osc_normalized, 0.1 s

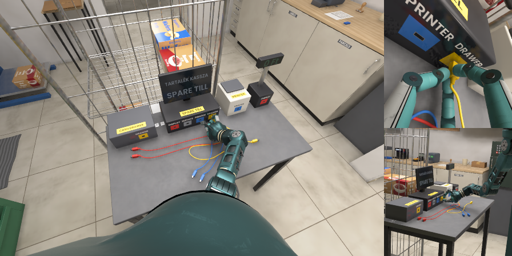R 673 10 44, 87 25 -42, 40 -86 32, 7, tips 0 -6 151, 15 8 152, -11 6 153. Base. Head 11 54. Camera 96 12 765, 57 11 -81, 19 -98 0

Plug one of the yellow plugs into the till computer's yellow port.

[-0.001, -0.001, 0.019, 0.000, 0.000, 0.000, 1.00, 0.000, 0.000, 0.000, 0.000, 0.000, 0.000, 0.000, 0.000, 0.000, 0.000, 0.000, 0.000, 0.000, 0.000]
